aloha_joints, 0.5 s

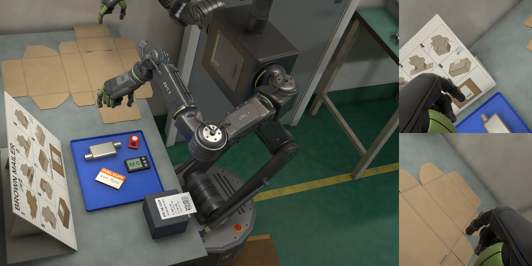R joints -19 50 62 126 71 -99 -8, 297 -515 996, 4 -7 -100, 100 9 3, 51, tips 15 2 124, 15 91 124, 6 44 75, -10 40 66, -21 39 59. L joints 85 17 -76 107 53 -90 71, 472 -64 1022, 2 -1 -100, -97 26 -2, 52, tips 15 0 124, 15 -92 124, 6 -43 74, -10 -40 66, -21 -39 60. Torso joints 408. Base. Camera 937 896 2112, -45 -51 -73, -86 48 19
[1.489, 0.303, -1.329, 1.872, 0.923, -1.567, 1.233, 0.55, 0.015, 0.000, 0.124, 0.015, -0.092, 0.124, 0.006, -0.043, 0.074, -0.010, -0.040, 0.066, -0.021, -0.039, 0.060, -0.340, 0.878, 1.076, 2.200, 1.236, -1.724, -0.140, 0.53, 0.015, 0.002, 0.124, 0.015, 0.091, 0.124, 0.006, 0.044, 0.075, -0.010, 0.040, 0.066, -0.021, 0.039, 0.059, 0.408, 0.000, 0.000, 0.000]

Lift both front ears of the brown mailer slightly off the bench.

[1.290, 0.302, -1.466, 1.876, 0.873, -1.080, 0.754, 0.27, 0.016, -0.019, 0.106, 0.017, -0.076, 0.107, 0.006, -0.043, 0.075, -0.010, -0.040, 0.066, -0.021, -0.039, 0.059, -0.469, 0.596, 1.155, 2.055, 1.202, -1.492, -0.848, 0.30, 0.015, 0.017, 0.108, 0.016, 0.079, 0.109, 0.006, 0.044, 0.075, -0.010, 0.041, 0.066, -0.021, 0.039, 0.059, 0.408, 0.000, 0.000, 0.000]
